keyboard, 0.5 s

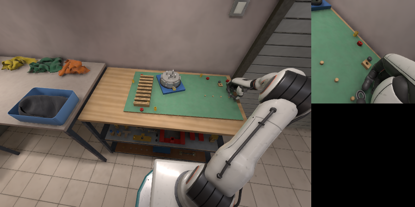R 558 688 626, 0 100 5, -19 -5 98, 10, tips 25 43 155, 25 88 157, 9 62 105, -14 57 94, -30 56 85. Base. Head 5 52. Camera 1466, 0 78 62, 100 0 0

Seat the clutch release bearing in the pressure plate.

> x10 thumb 1 4 -2 index 0 -4 -2 middle 0 0 -3 ring 1 0 -3 little 0 0 -3
